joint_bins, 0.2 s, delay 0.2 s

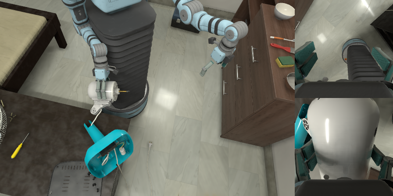R joints -22 -6 129 -16 -78 126, 299 -245 84, 46 -21 -86, -64 59 -49, 105. L joints 69 0 46 0 -115 0, 552 211 282, 0 0 -100, 0 -100 0, 120. Torso joints 372. Camera 805 -392 966, -36 32 -88, 54 83 9

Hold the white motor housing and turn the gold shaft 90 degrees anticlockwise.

139 128 119 131 127 132 203 127 128 130 128 127 128 255 128
